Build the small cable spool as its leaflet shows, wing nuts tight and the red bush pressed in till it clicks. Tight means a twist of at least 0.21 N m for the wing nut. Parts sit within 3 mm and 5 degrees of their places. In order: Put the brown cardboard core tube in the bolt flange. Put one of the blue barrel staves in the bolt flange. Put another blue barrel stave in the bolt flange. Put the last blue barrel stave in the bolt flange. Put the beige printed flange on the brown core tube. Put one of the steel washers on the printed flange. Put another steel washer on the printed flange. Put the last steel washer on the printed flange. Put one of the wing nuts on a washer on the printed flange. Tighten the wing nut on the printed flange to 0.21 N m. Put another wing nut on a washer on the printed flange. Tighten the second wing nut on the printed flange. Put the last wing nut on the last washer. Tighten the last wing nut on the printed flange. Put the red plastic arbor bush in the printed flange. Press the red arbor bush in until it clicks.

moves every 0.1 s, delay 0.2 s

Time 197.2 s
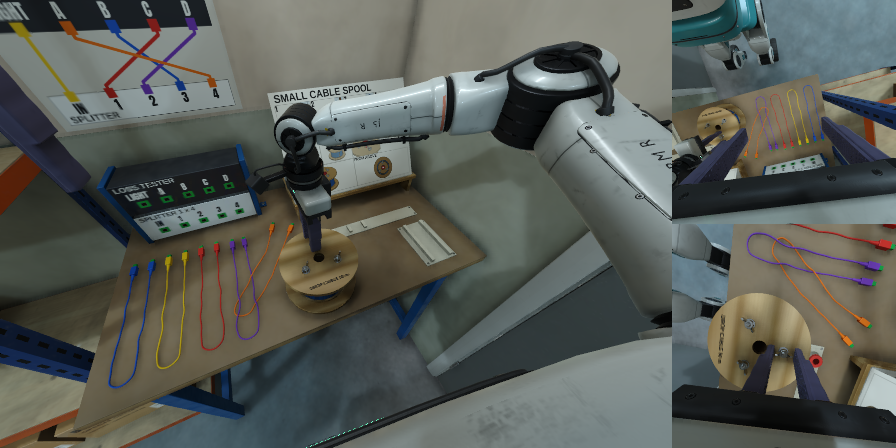C546 R485603334500600500437500578034e557522317 L422531288500600500404500472128e388483224

R500500500500442500500
R500500500499443500500e499504501
R500500500499451500500
R500500500500462500466
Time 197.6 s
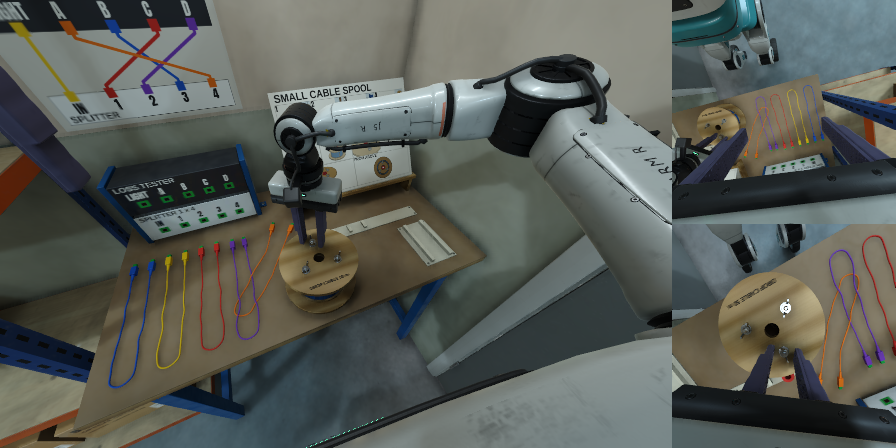C546 R485603334500600500400500501034e557524318 L422531288500600500404500472128e388483224

R500500500500478500500
R500500500
hold
hold
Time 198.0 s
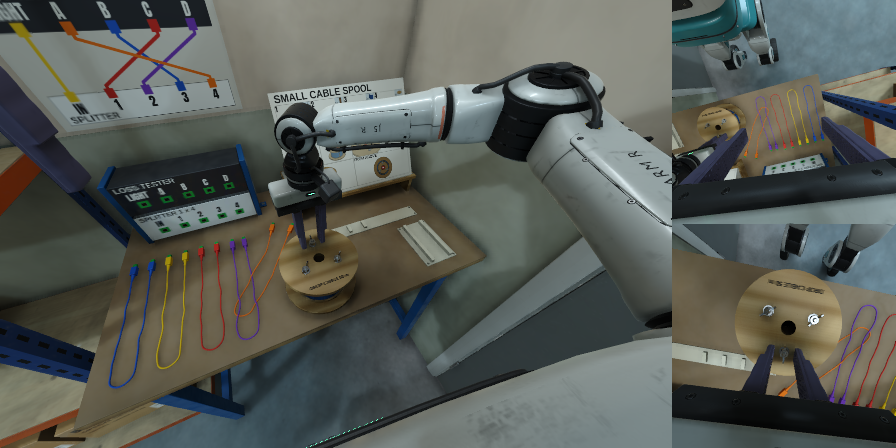C546 R485603335500600500410500456034e558525318 L422531288500600500404500472128e388483224

hold
R500500500500504500500
R500500500501524500500
R500501500501546500500
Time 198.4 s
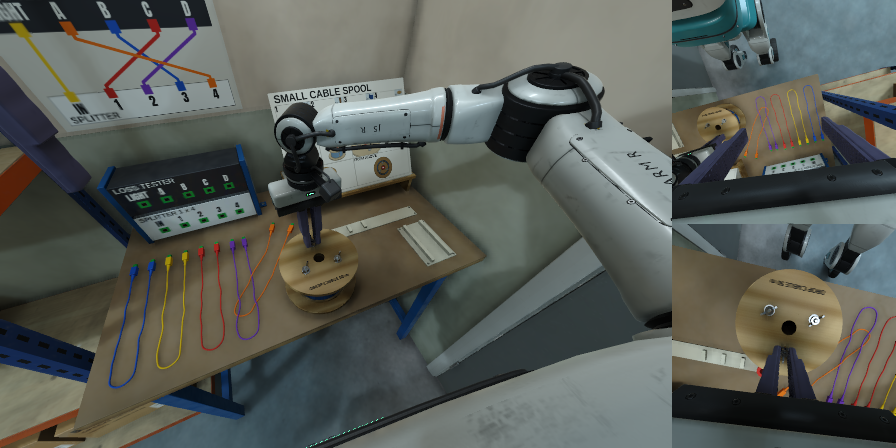C546 R485603334500600500410500456013e558525318 L422531288500600500404500472128e388483224

R500501500500556500500e498494499
R500501500499558500500
R500501500500558500500
R500501500500557500500
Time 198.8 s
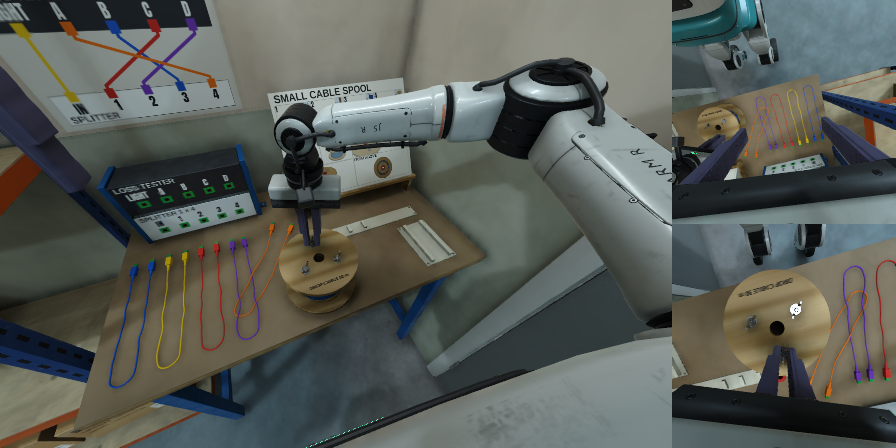C546 R485603335500600500403500524013e557522318 L422531288500600500404500472128e388483224

R499501500500557500500e498492498
R499501500500558500500
R499501500500558500500
R499501500500557500500
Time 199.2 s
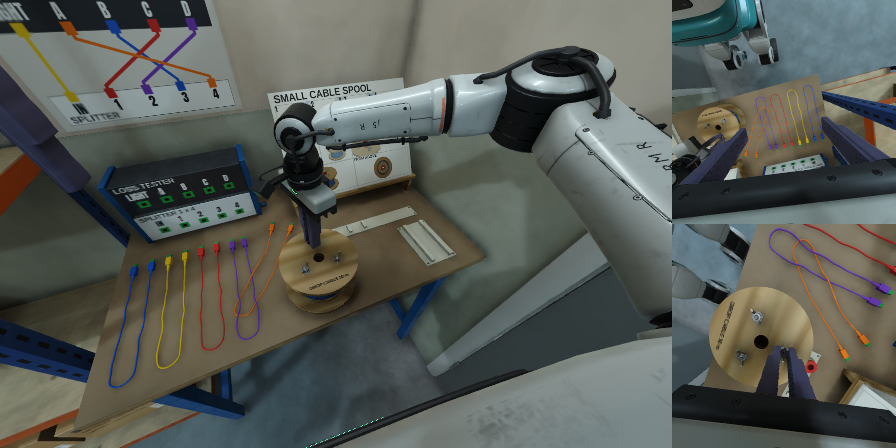C546 R485603334500600500456500590013e556519317 L422531288500600500404500472128e388483224

R499501500501557500500
R499501500501558500500e497489497
R499501501501558501500
R499501501501557501500
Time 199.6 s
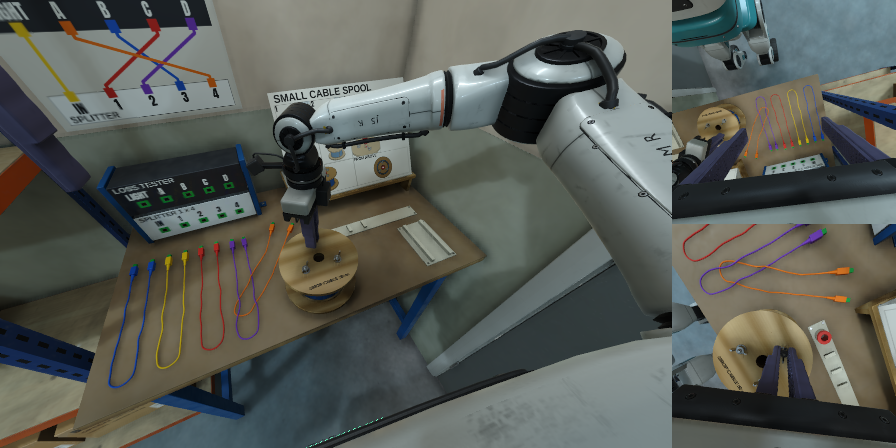C546 R485603334501600500542500591013e555516316 L422531288500600500404500472128e388483224

R499501501500557500500
R499501501500558500500
R500501501501558500500e495489496
R500501501501557500500
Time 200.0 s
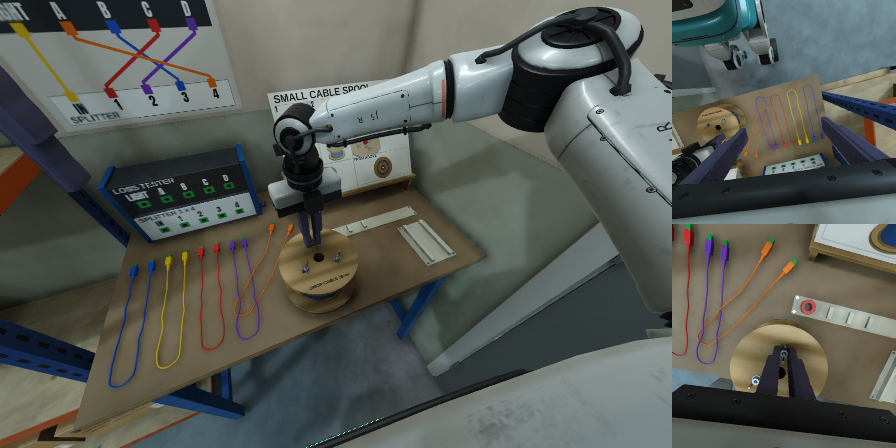C546 R485603334500600500597500525013e554513315 L422531288500600500404500472128e388483224

R500501501500557500500
R500501501500556500500
R500501501500549500500
R500501501500539500500
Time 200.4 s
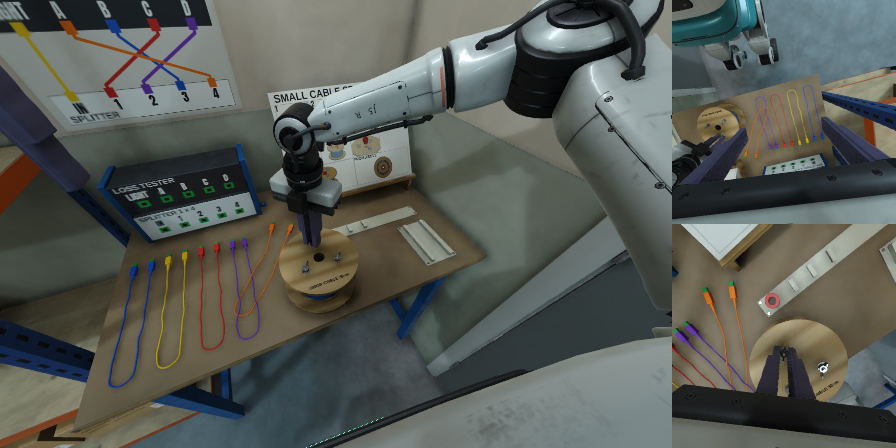C546 R485603334500600500581500442013e552508313 L422531288500600500404500472128e388483224

R500501501500522499500
R500501501500508499500
hold
hold
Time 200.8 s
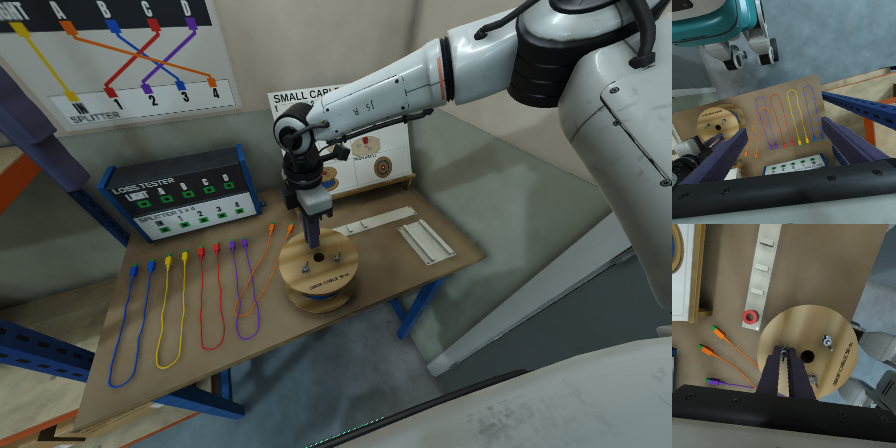C546 R485603334500600500545499411013e550507312 L422531288500600500404500472128e388483224

R500501501501499500521
hold
hold
hold
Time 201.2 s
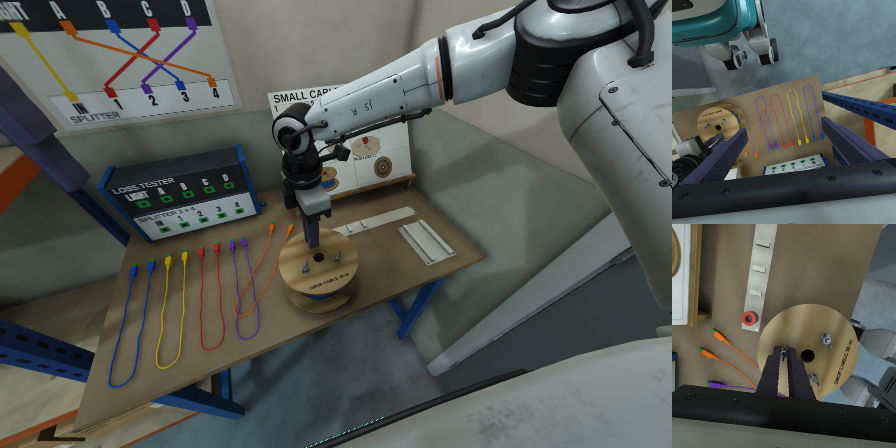C546 R485603334500600500545500411013e550506312 L422531288500600500404500472128e388483224

hold
R500500500
R500499499500495500500
R500499500500475500500e502502501
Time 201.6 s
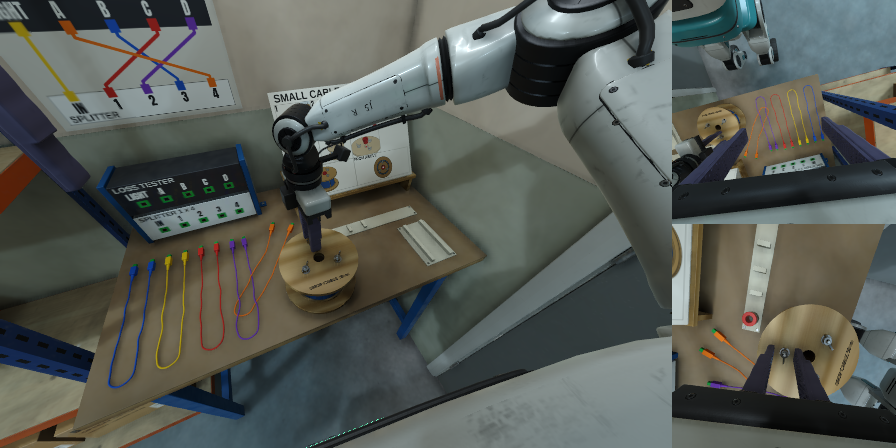C546 R485603335501600500545500411034e550506312 L422531288500600500404500472128e388483224

R500500500499454500500
R500500500499444500500
R500501500500442500500
R500500500500443500500
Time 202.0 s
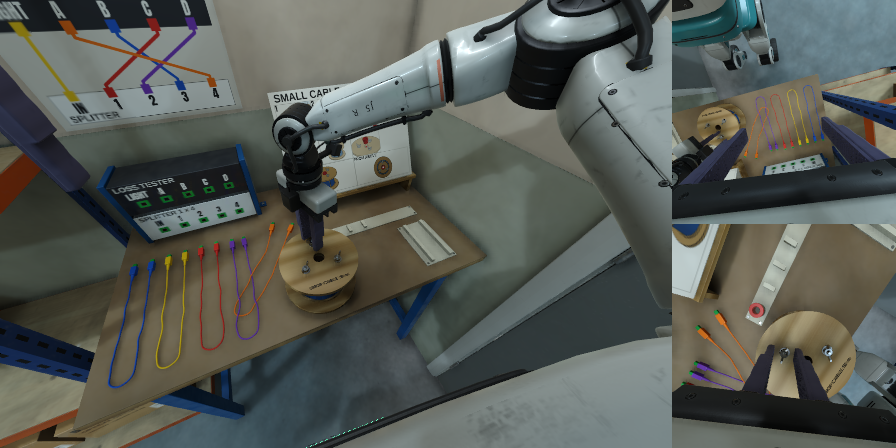C546 R485603334500600500581499442034e552509314 L422531288500600500404500472128e388483224

R500500500500443500500
R500500500500442500500e504508503
R500500500500442500500
R500500500500443500500
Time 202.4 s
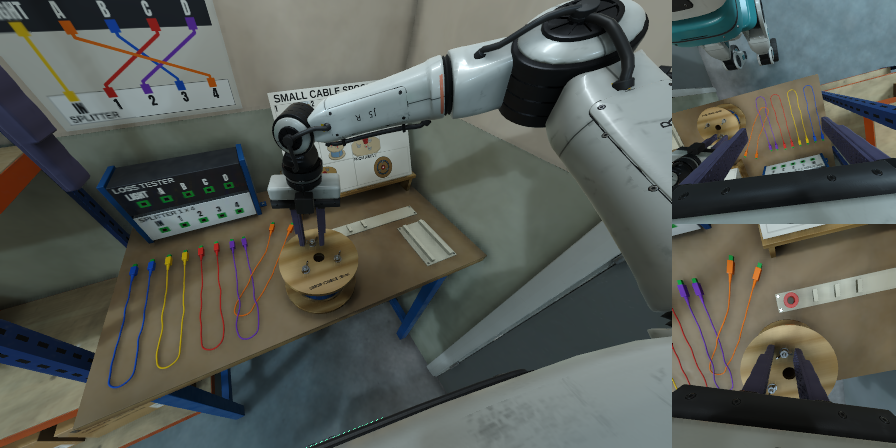C546 R485603334501600500597499526034e554514315 L422531288500600500404500472128e388483224

R500501500500443500500
R500500500500442500500e503504501
R500500500499442500500
R500499500500443500500
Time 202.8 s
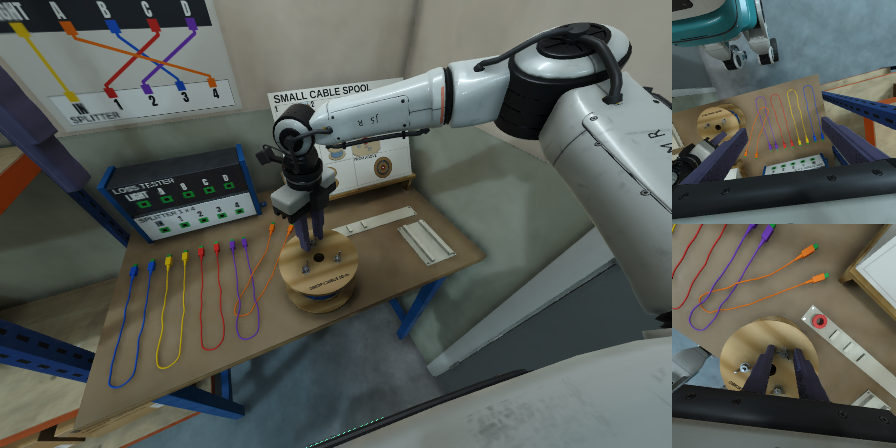C546 R485603334500600501541499591034e556517316 L422531288500600500404500472128e388483224

R500500500500443500500
R500500500500442500500
R500500500500442500500
R500500500500442499500e499505501
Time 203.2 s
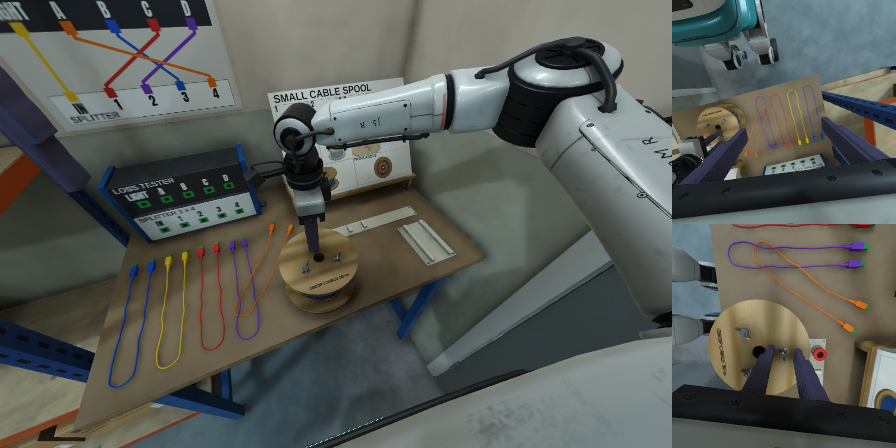C546 R485603334500600500456500590034e557521317 L422531288500600500404500472128e388483224

R500500500500442499500
R500500500500443500500
R500500500500444500500
R500500500500451500500e501501500
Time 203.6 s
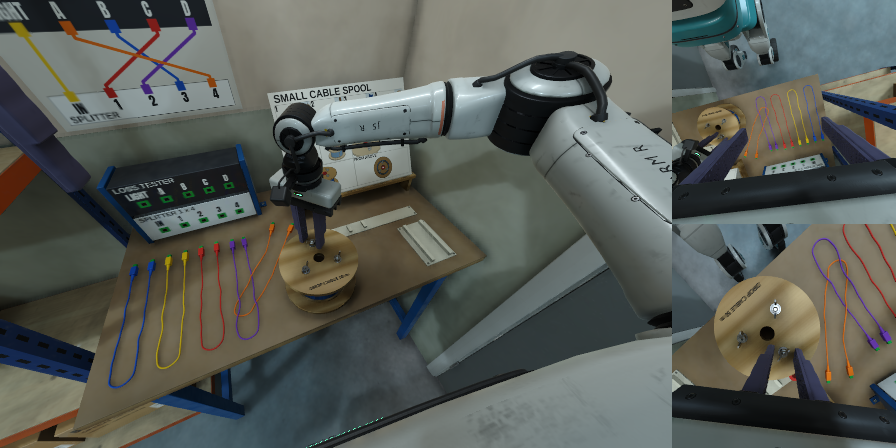C546 R485603334500600501402500522034e558523318 L422531288500600500404500472128e388483224

R500500500500461500482
R500500500500478499500
hold
R500500500500499500500
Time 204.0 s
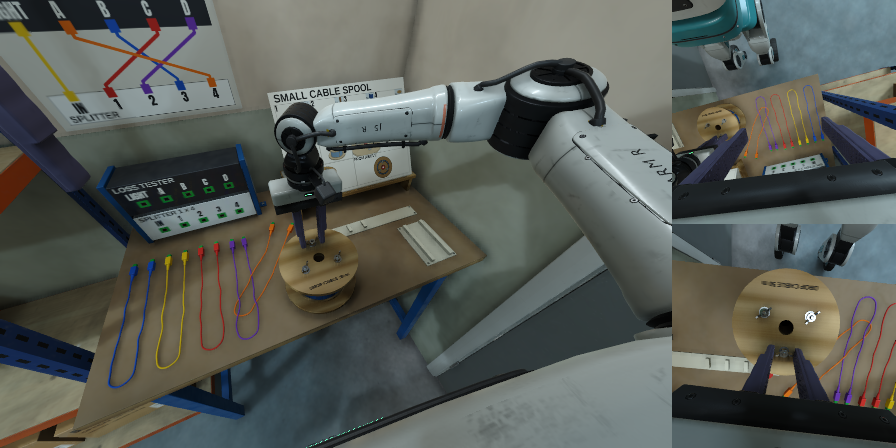C546 R485603334500600500410500457034e558524318 L422531288500600500404500472128e388483224

R500500500500504500500
R500500500500525500500
R500500500500547500500
R500501500500556500500
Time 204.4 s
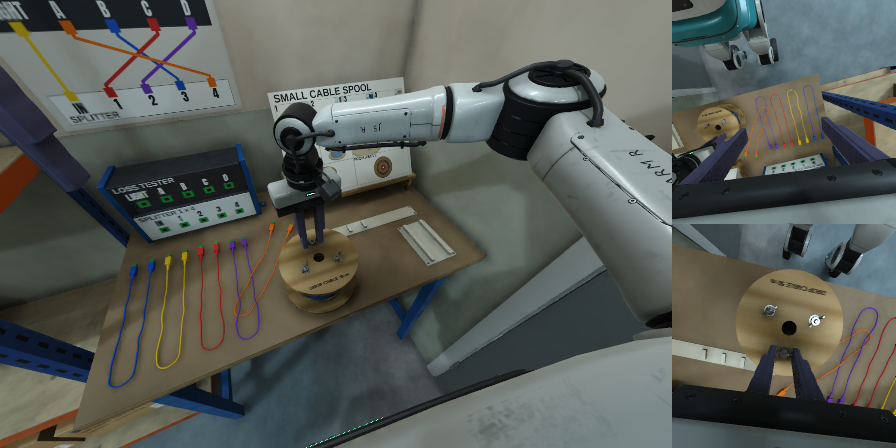C546 R485603334500600500408500461027e557524318 L422531288500600500404500472128e388483224

R500501500500557500500e499494499
R500501500500557501500
R500501500500558501500
R500501500500558500500
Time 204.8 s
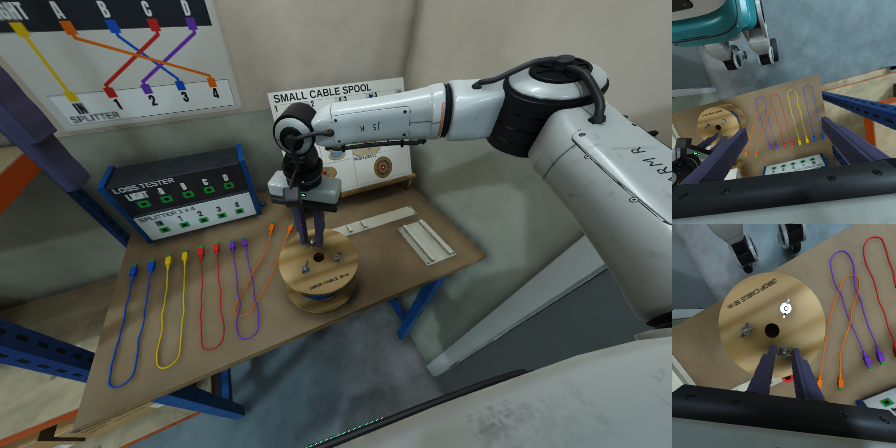C546 R485603334500600500410500543027e557522317 L422531288500600500404500472128e388483224

R500501500500557500500e498492498
R500501500500557500500
R500501500500558500500
R500501500501558500500
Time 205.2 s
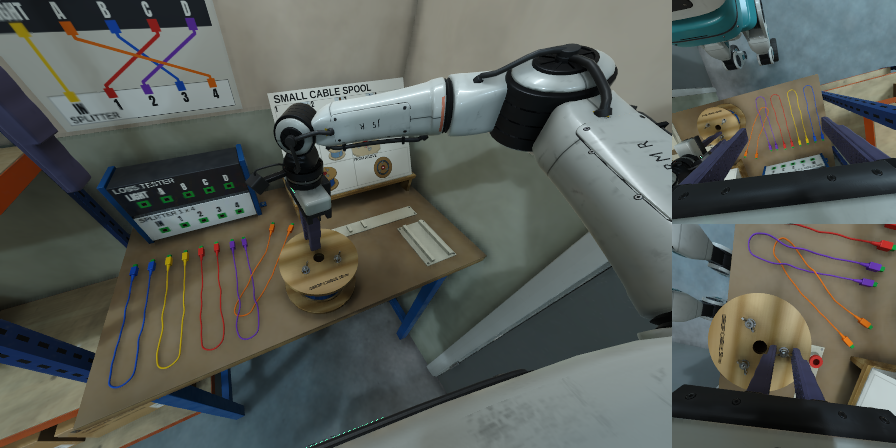C546 R485603334500600500476500597027e556519317 L422531288500600500404500472128e388483224

R500501501501558500500
R500501501500558500500e497489497
R500501501500557500500
R500501501500557500500
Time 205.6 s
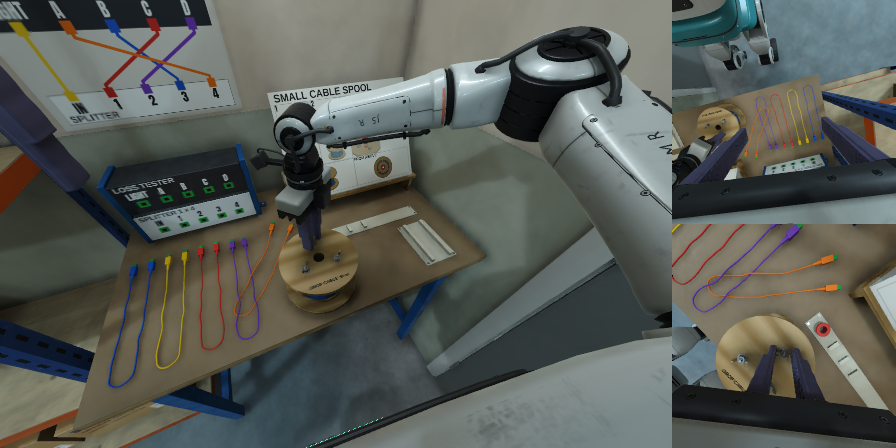C546 R485603334500600500560500580027e555515316 L422531288500600500404500472128e388483224

R500501501500558500500
R500501501500558500500
R500501501500558500500
R500501501500558500500
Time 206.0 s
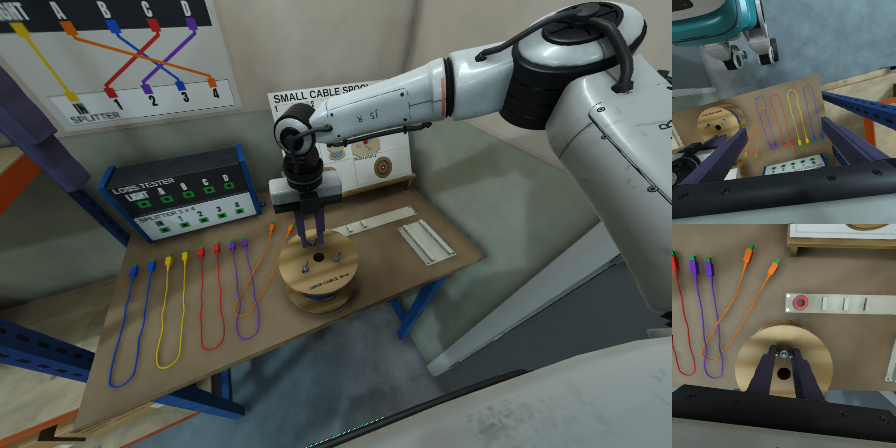C546 R485603334500600500600500504027e554512315 L422531288500600500404500472128e388483224

R500501501500556500500
R500501501500549500500e493488495
R500501501500539500500
R500501501500522500500
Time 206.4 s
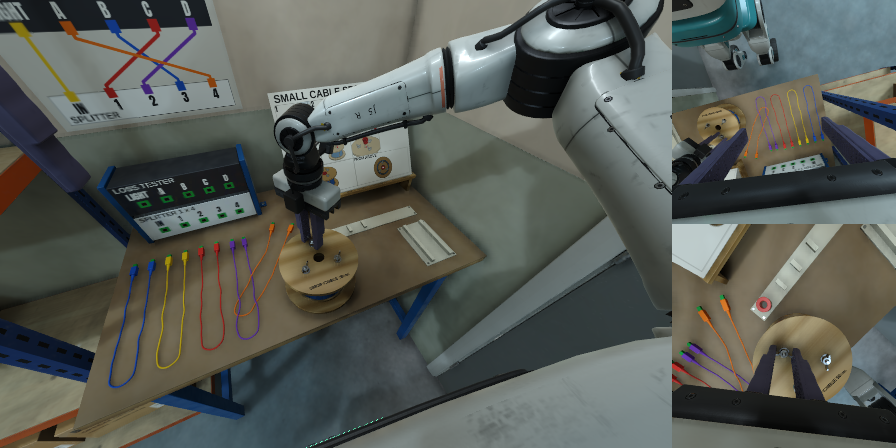C546 R485603334500600500568500427027e551508313 L422531288500600500404500472128e388483224

hold
hold
R500501501500500499510
R500501501500500499507
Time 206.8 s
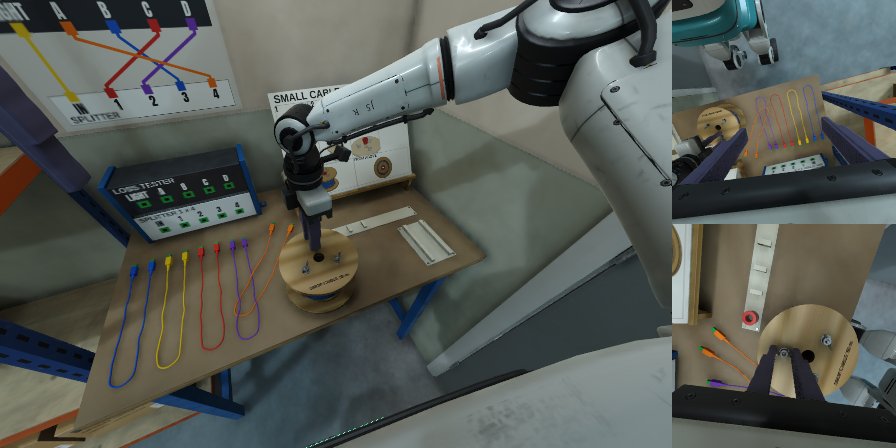C546 R485603334500600500546500411027e551506312 L422531288500600500404500472128e388483224

hold
R500500500500499500500
R500499499500496500500
R500499499500477500500
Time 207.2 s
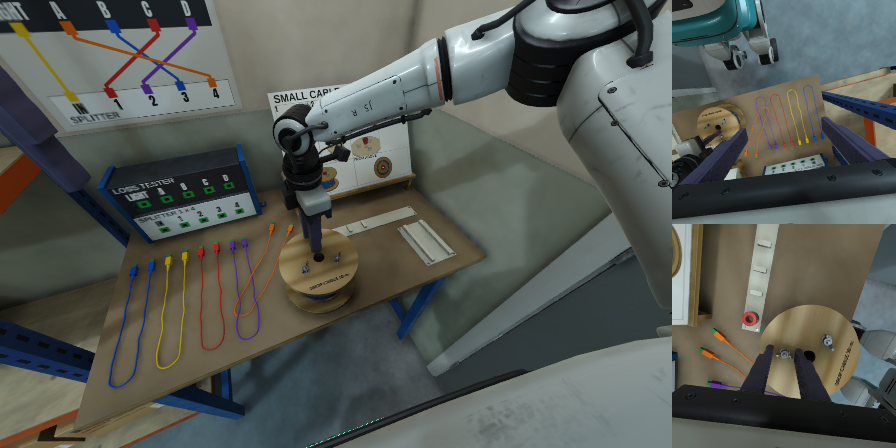C546 R485604335500600500545500411037e550506312 L422531288500600500404500472128e388483224

R500500500500456500500
R500500500500448500500
R500500500500447500500
R500500500500446500500
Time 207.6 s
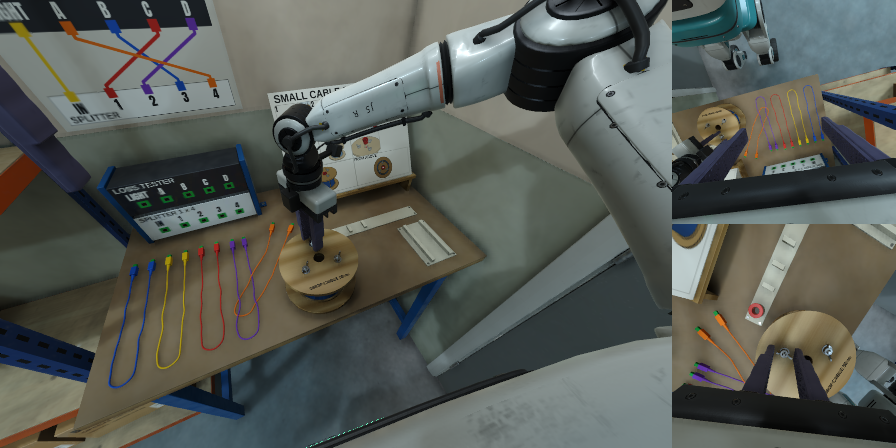C546 R485604334500600500580500440034e552510314 L422531288500600500404500472128e388483224

R500501500500446500500
R500500500500447500500
R500500500500447500500
R500500500500446500500e503506502
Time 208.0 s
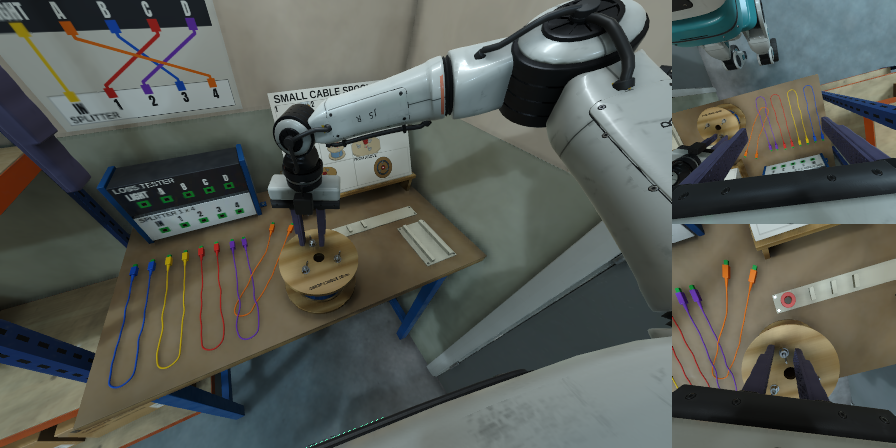C546 R485604334500600500598500517034e554514315 L422531288500600500404500472128e388483224

R500500500500446500500
R500500500500447500500
R500500500500447500500
R500500500500447500500
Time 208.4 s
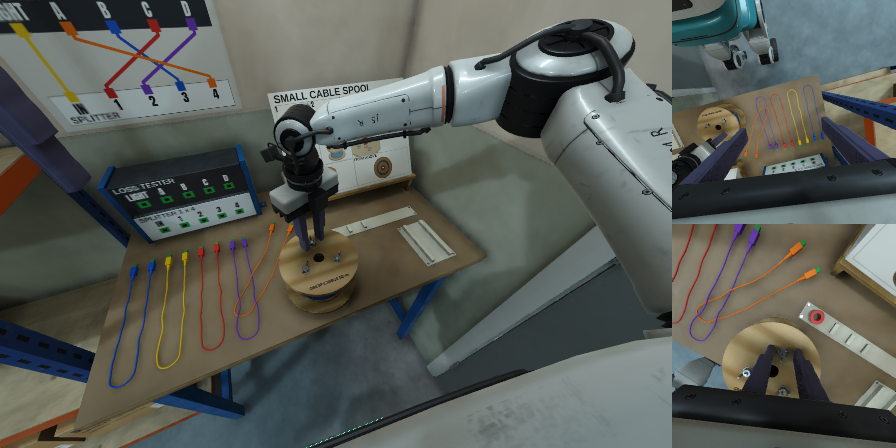C546 R485604334500600501554499584034e556517316 L422531288500600500404500472128e388483224

R500500500500447499500
R500500500500446499500e499505501
R499500500500446500500
R500500500499447500500
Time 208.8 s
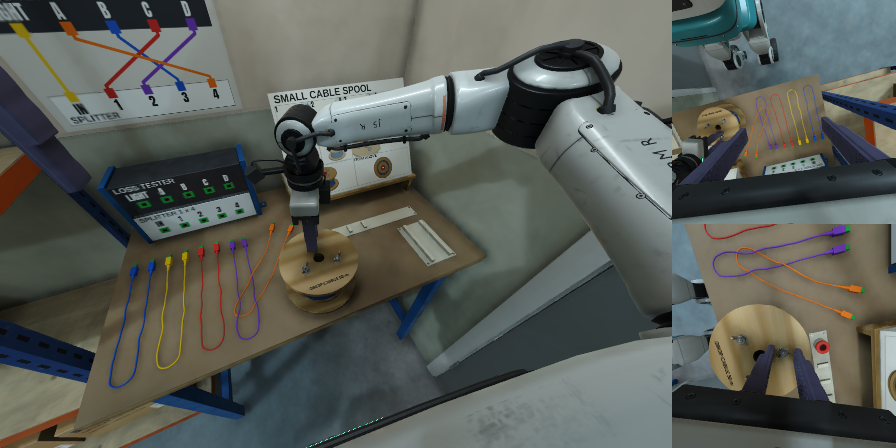C546 R485604334500600501476499597034e556520317 L422531288500600500404500472128e388483224

R500500500499447499500
R500500500500446500500e501501500
R500500500500447500500
R500500500500455500500
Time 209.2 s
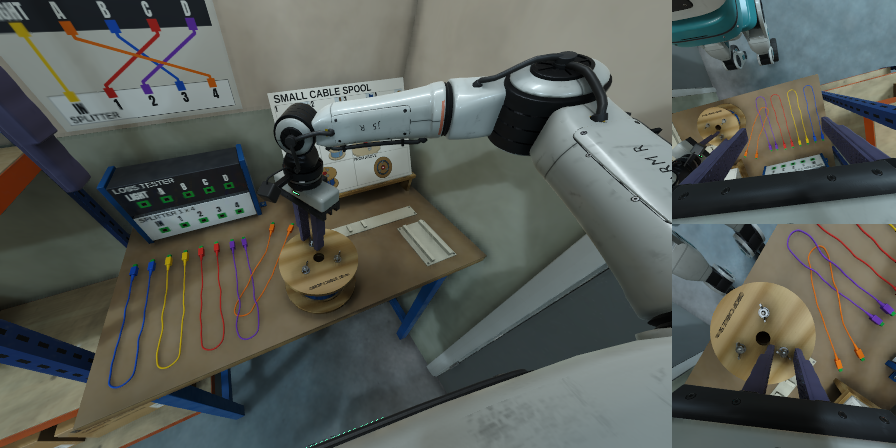C546 R485603334500600500412500548034e557522317 L422531288500600500404500472128e388483224

R500500500500464500466
R500500500500479500500
hold
hold
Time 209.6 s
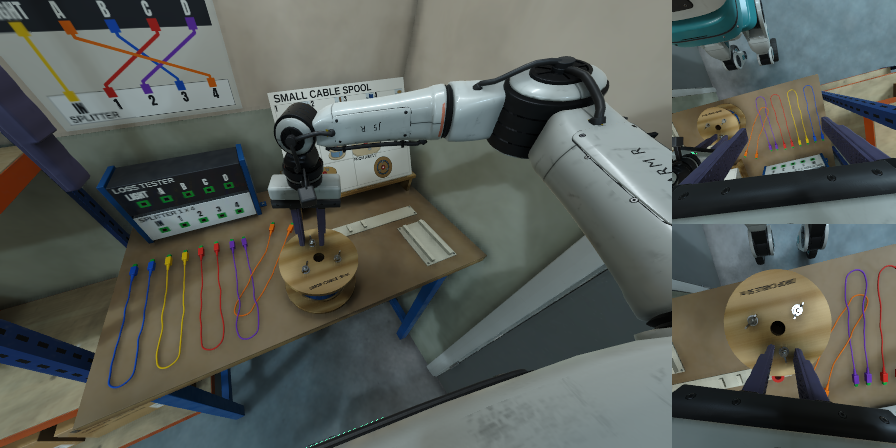C546 R485603334500600500401500487034e558524318 L422531288500600500404500472128e388483224

hold
R500500500
R500500500500504500500
R500502500500522500500
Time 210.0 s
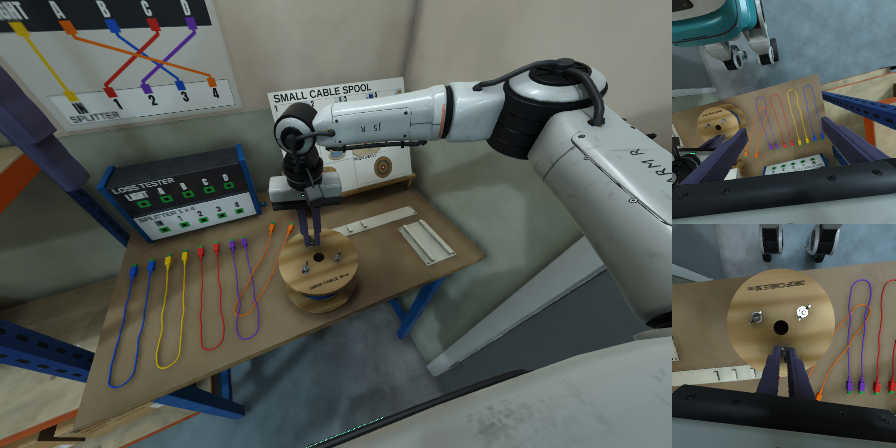C546 R485603334500600500401500485012e557524318 L422531288500600500404500472128e388483224

R500504500500542500500
R500504500500551500500
R500505500500553500500e498495499
R500505500500554500500e498494499
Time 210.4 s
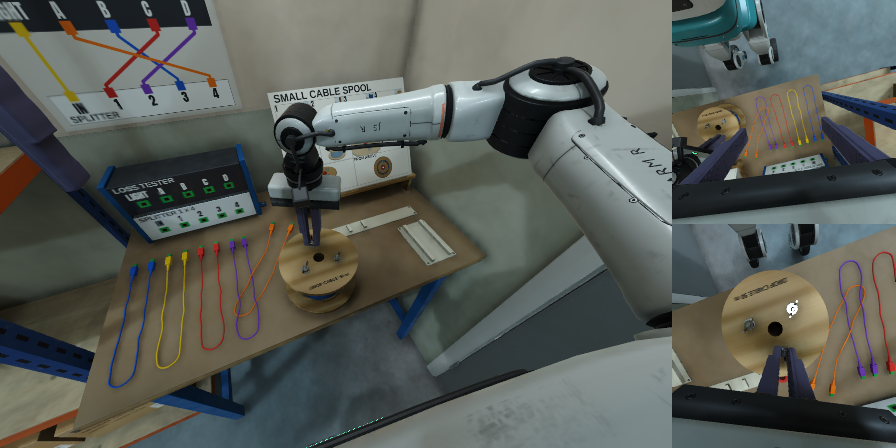C546 R485603335500600500404500528012e557523318 L422531288500600500404500472128e388483224

R500506500500554500500e498495499
R500506500500553500500
R500506500500553500500
R500507500500553500500
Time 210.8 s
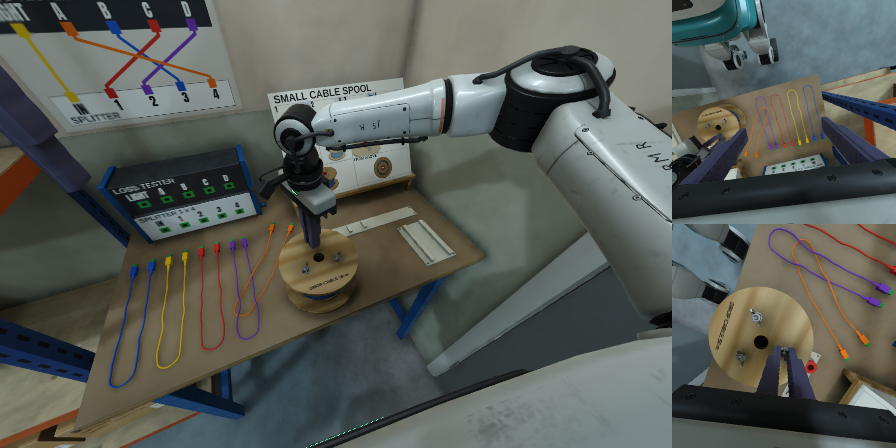C546 R485603335500600500455500589012e556520317 L422531288500600500404500472128e388483224

R500507500500553500500
R500508500500553500500
R500508501500553500500
R500508501500553500500e497493498
